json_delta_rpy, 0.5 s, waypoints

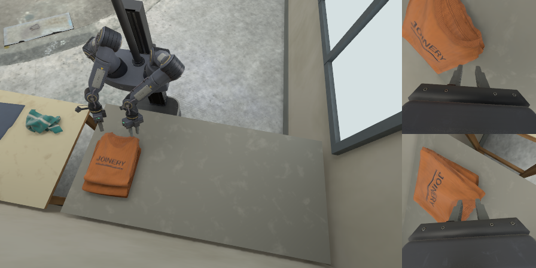R 497 -105 959, 48 0 -88, -74 -54 -40, 30. L 506 104 960, 47 -4 -88, -69 60 -40, 30. Base. Camera 913 522 2069, -38 -1 -92, -12 99 4

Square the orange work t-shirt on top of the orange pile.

{"right": {"position": {"x": 37.6, "y": 6.8, "z": -8.7}, "rotation": {"roll": -5.0, "pitch": 16.3, "yaw": 29.4}}, "left": {"position": {"x": 35.6, "y": -11.1, "z": -9.4}, "rotation": {"roll": 5.6, "pitch": 16.1, "yaw": -28.0}}, "base": {"forward": 0.0, "left": -0.1, "turn_left": 0.0}}
